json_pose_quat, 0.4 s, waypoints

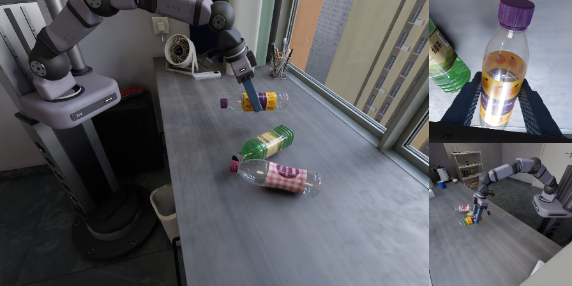R 656 272 860, 36 25 -90, -57 82 0, 52. Camera 860 -346 1219, -38 67 -64, 86 50 1
{"arm": {"position": [0.656, 0.272, 0.860], "rotation": [0.213, -0.292, 0.930, 0.069], "gripper": 0.052}}

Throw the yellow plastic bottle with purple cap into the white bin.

{"arm": {"position": [0.640, 0.256, 0.876], "rotation": [0.208, -0.292, 0.931, 0.068], "gripper": 0.044}}
